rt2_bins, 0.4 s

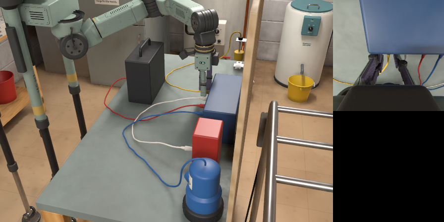R 768 -70 62, 4 0 -100, 1 -100 1, 26. Base. Camera 943 -1127 694, -24 79 -56, 96 27 -2

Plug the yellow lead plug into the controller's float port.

0 127 127 130 128 128 128 193 128 128 128
